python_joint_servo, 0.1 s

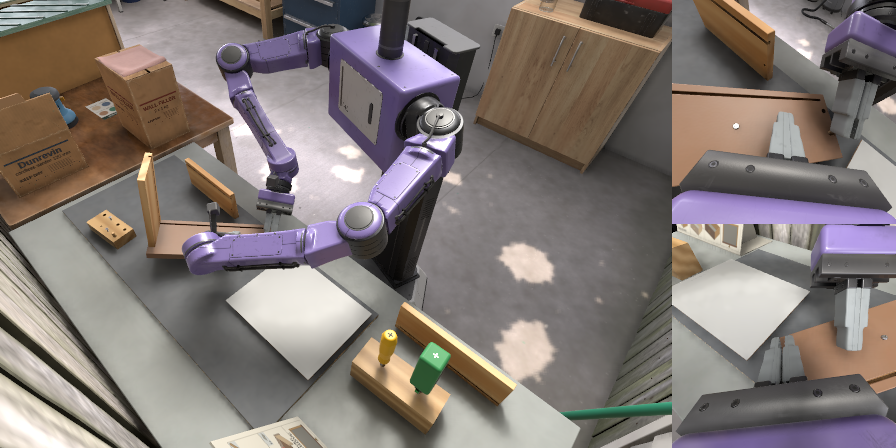R joints 85 23 62 115 -11 46 68, 443 108 820, 52 68 -52, 84 -51 18, 6. L joints 74 28 90 60 102 99 -133, 521 68 823, -44 -63 -64, -81 58 -1, 0. Torso joints 698. Base. Camera 644 773 1624, -35 -58 -74, -88 48 4
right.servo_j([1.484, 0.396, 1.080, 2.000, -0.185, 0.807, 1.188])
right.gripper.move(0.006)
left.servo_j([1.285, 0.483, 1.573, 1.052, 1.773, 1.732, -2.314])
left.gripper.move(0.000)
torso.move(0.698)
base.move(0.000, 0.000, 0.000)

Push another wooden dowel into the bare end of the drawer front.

right.servo_j([1.477, 0.389, 1.074, 1.979, -0.178, 0.792, 1.189])
left.servo_j([1.282, 0.473, 1.565, 1.035, 1.767, 1.736, -2.319])
